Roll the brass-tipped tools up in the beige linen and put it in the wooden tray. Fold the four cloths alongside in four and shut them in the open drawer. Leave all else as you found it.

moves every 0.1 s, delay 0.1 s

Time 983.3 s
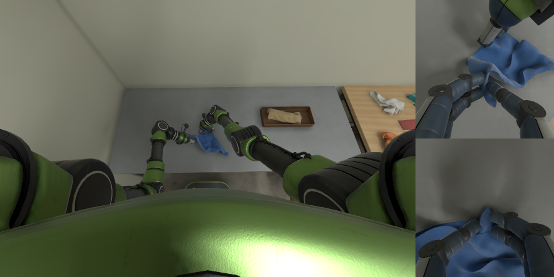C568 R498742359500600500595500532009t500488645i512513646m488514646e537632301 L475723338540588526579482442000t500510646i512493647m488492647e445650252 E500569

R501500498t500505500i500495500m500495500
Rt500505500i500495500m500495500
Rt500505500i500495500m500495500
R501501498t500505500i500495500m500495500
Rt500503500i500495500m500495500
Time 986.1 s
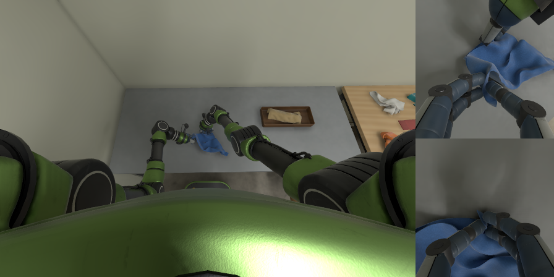C568 R498742359500600500595500532000t500493646i512506647m488507647e537632301 L475723338540588526579482442000t500510646i512493647m488492647e445650252 E500569

hold
R501500498
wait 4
R501499499
R501498498
R502497498500501500500
R503494498
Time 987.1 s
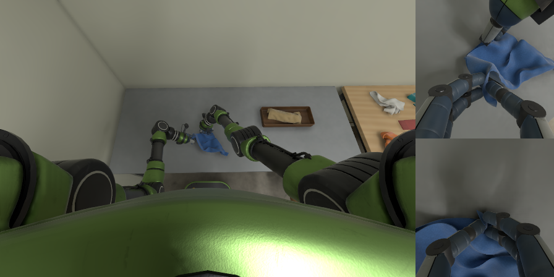C568 R499742358500600500595500532000t500493646i512506647m488507647e538633300 L475723338540588526579482442000t500510646i512493647m488492647e445650251 E500569

R504491498500501500500
R504487498500501500500
R505485498500501500500
R505484498500502500500
R505484498
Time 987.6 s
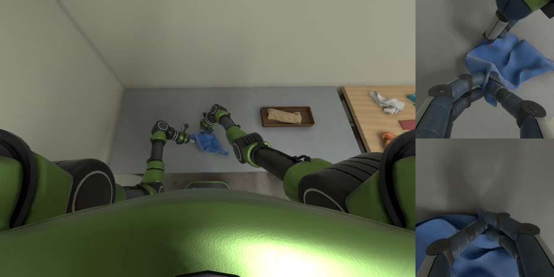C568 R500739358500600500595500531000t500493646i512506647m488507647e540637294 L475723338540588526579482442000t500510646i512493647m488492647e445650251 E500569

R505483499
R506484499500501500500
R505484499
R505486499500501500500
R503489499500501500500
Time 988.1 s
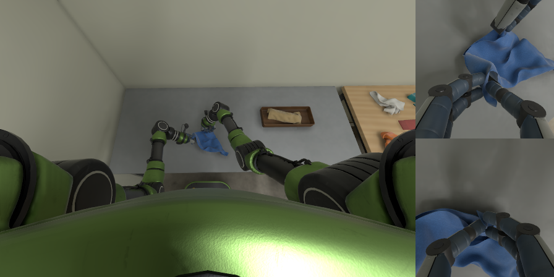C568 R502732358500600500596500529000t500493646i512506647m488507647e543640288 L475723338540588526579482442000t500510646i512493647m488492647e445650251 E500569

R502493498
R501496499
hold
hold
hold
